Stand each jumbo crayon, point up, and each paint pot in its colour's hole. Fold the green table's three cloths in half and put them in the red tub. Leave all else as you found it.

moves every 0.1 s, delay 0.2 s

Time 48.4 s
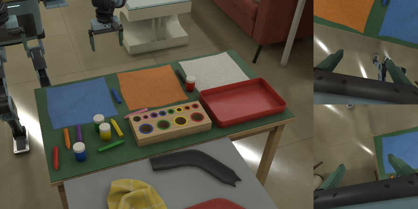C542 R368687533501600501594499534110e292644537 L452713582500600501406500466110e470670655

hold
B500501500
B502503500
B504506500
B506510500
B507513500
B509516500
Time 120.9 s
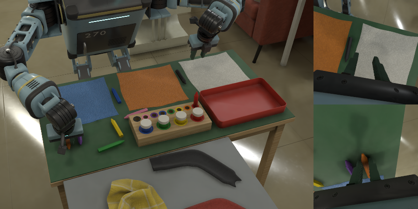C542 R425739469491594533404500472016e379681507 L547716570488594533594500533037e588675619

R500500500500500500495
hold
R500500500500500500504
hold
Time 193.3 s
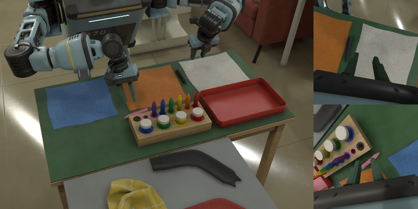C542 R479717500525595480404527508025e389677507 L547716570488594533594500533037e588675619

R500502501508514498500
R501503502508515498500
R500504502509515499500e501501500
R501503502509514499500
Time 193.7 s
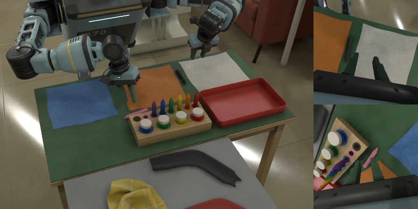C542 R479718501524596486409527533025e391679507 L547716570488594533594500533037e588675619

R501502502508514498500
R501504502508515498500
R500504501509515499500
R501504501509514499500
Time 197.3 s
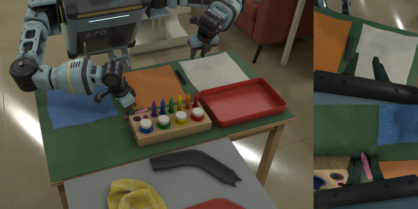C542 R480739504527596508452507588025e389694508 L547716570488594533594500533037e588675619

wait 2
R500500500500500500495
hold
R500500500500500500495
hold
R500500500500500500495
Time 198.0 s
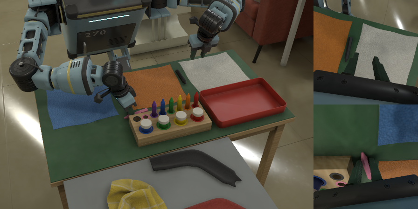C542 R480739504527596507452507588020e389694508 L547716570488594533594500533037e588675619

hold
R500500500500500500495
R500500500500500500504
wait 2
R500488500
R500475501
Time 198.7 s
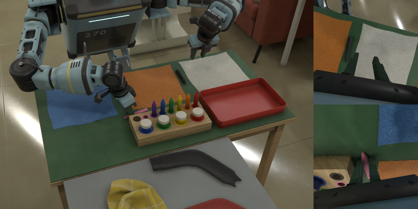C542 R480739504527596507452507588015e389694508 L547716570488594533594500533037e588675619

R500467501498497500500
R499466501496493501500
R500475500494489501500
R500485499492487501500
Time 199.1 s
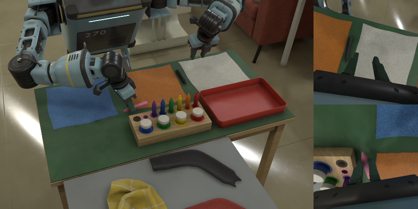C542 R480728504527596506449509586015e390689508 L547716570488594533594500533037e588675619

R500492498491485502500
R500494498491485502500
R501495498491485501500
R501496498491485501500
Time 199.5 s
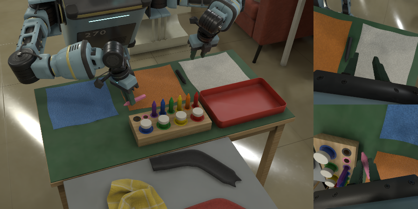C542 R480722503524597500433517572015e391684507 L547716570488594533594500533037e588675619

R500496498491485502500
R500497498492485502500
R501498497492485502500
R501498497491484501500
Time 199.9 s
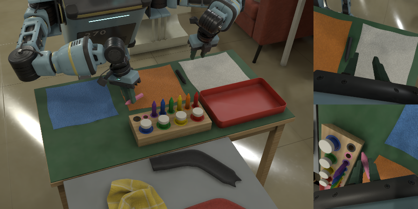C542 R480720503523597492418523552015e392681507 L547716570488594533594500533037e588675619

R501497498491484501500
R501497498491485501500
R501498498491485502500
R501499498491485502500
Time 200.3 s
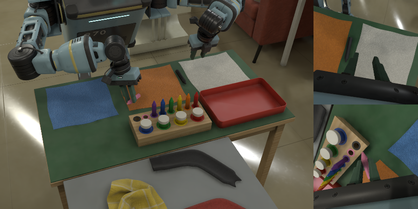C542 R480719502523596485408527528015e392679507 L547716570488594533594500533037e588675619

R502498498491485501500
R501498498492485501500
R501498498492485501500e496494500
R502498497491485501500
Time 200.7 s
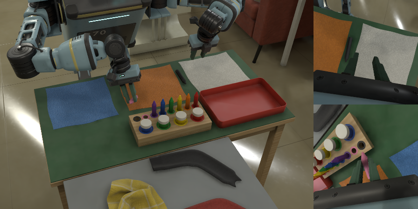C542 R481718501526594477404527502015e391678507 L547716570488594533594500533037e588675619

R502497498491485501500
R502498498491485500500
R502497498491485500500
R503497498491485500500
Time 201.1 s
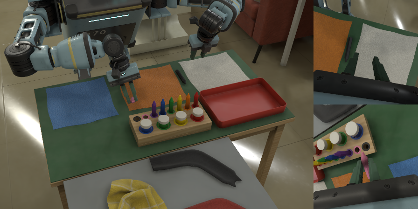C542 R482717500530591471406524476015e390676507 L547716570488594533594500533037e588675619

R503497497490485499500
R503497497490485499500
R503497498491486498500
R504496498491486498500
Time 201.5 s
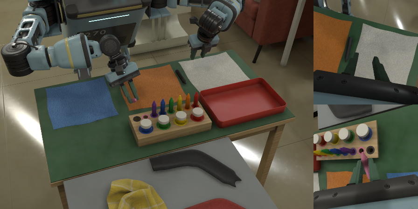C542 R483716498538586466414519452015e387676507 L547716570488594533594500533037e588675619

R504496497490485498500
R504496497490485497500
R504496497491486495500e487501501
R505495497491486495500
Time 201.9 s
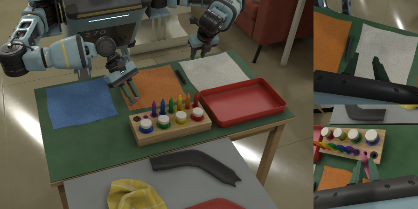C542 R485714497548580463428512432015e383676507 L547716570488594533594500533037e588675619

R505494497491486494500
R506494497492486493500
R506493496492487491500
R507492496492488490500
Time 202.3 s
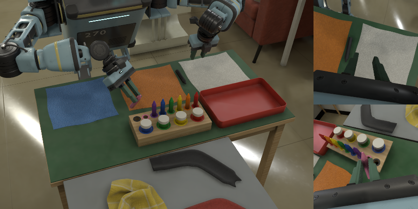C542 R487712496562570465444507417015e377677507 L547716570488594533594500533037e588675619

R507492497493488489500
R507491496494488488500
R507491496495489487500
R507492496495489486500
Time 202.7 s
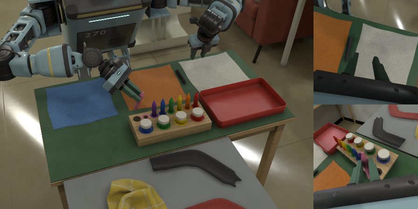C542 R490709494578556471462504408015e371682508 L547716570488594533594500533037e588675619

R507495496495489487500e493504502
R506497496495490488500
R505503497495492489500
R504510498496494492500
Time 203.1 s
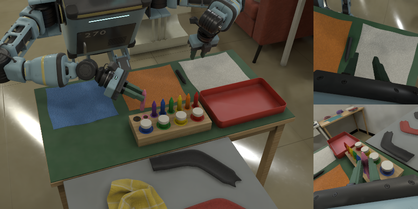C542 R493706492591537481478503402015e367685510 L547716570488594533594500533037e588675619

R502515499498496496500
R501515500
R500510500
hold
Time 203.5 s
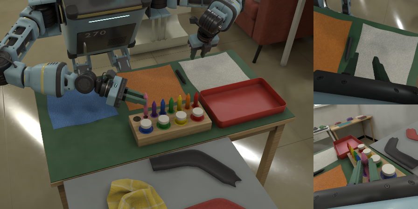C542 R494710492595527487486500401015e366688510 L547716570488594533594500533037e588675619

R500500500
hold
hold
R500501501
hold
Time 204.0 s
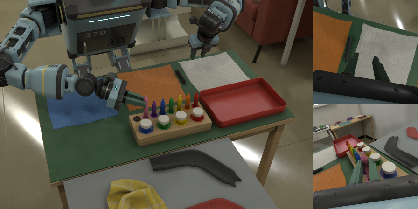C542 R494712491595527487486500401015e366690510 L547716570488594533594500533037e588675619

R499502500
R499503500
R500503500
R500503500
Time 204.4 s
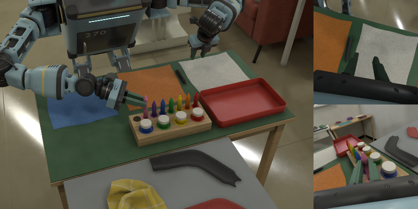C542 R494713492595527487486500401015e366690510 L547716570488594533594500533037e588675619

R500503500
R500504500
R500504500
R500505500
